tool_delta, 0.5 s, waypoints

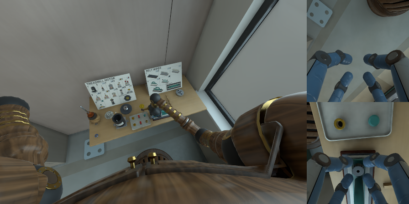R 16 922 428, 0 100 0, 53 0 85, 37, tips 0 -28 178, 28 0 179, 1 28 179, -28 0 179. L -574 625 -218, 0 100 0, 98 0 18, 40, tips 0 30 179, 30 0 179, 0 -29 179, -30 0 179. Base. Head -10 58. Camera 1799, 0 85 53, 100 0 0

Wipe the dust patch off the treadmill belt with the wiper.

R493507440500500500518t500491500i509500500m499509500r492500500 L500500500500500500501t500500500i500500500m500500500r500500500
